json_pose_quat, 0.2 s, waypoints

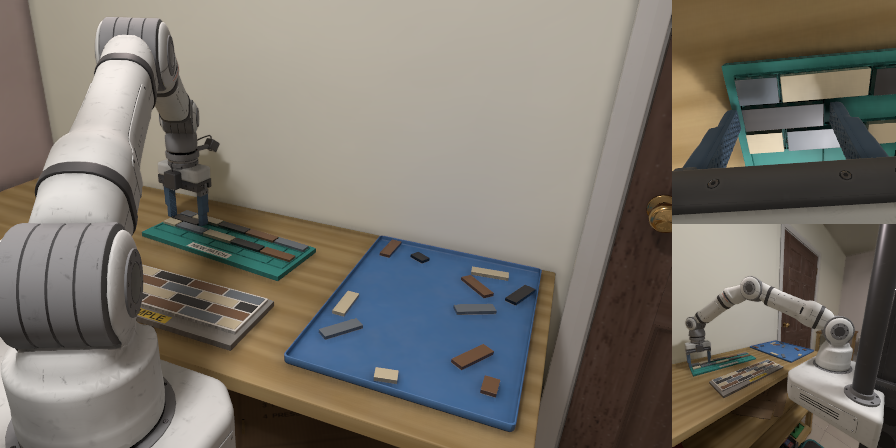R 671 344 28, 0 0 -100, -10 -100 0, 80. Base. Camera -263 -399 549, 84 34 -42, 39 -92 4
{"arm": {"position": [0.671, 0.344, 0.028], "rotation": [0.000, -0.999, 0.049, -0.001], "gripper": 0.080}, "base": [0.000, 0.000, 0.000]}

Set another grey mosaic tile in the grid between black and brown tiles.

{"arm": {"position": [0.671, 0.344, 0.036], "rotation": [-0.002, -0.999, 0.052, -0.001]}, "base": [0.000, 0.000, 0.001]}
